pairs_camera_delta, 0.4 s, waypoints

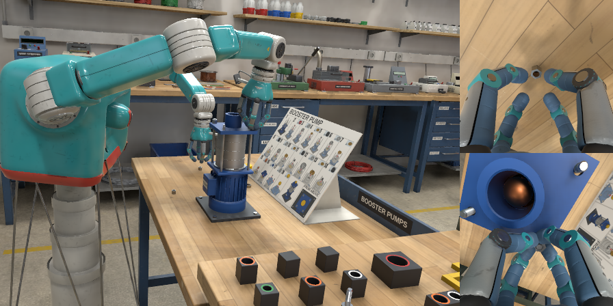R 57 -80 1141, -21 92 33, 98 21 5, 8, tips 0 -5 119, 8 0 122, 0 16 124, -10 0 121. L -112 22 1562, -7 96 27, 27 28 -92, 28, tips 0 20 123, 21 0 123, 0 -21 123, -21 0 123. Base. Camera 498, 7 -96 -27

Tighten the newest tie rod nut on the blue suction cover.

R: position x=+7 y=+3 z=-3 rotation rx=-11.6 ry=+50.3 rz=+17.8 grip=-8 thumb thumb_x=+0 thumb_y=+10 thumb_z=-7 index index_x=-17 index_y=-2 index_z=-11 middle middle_x=-1 middle_y=-21 middle_z=-11 ring ring_x=+17 ring_y=-2 ring_z=-11 | L: position x=+1 y=+0 z=+0 rotation rx=+0.0 ry=+0.0 rz=+0.1 grip=-1 thumb thumb_x=+0 thumb_y=+0 thumb_z=+0 index index_x=+0 index_y=+0 index_z=+0 middle middle_x=+0 middle_y=+0 middle_z=-1 ring ring_x=+0 ring_y=+0 ring_z=+0 | base forward=+0 left=+0 turn_left=+0.0
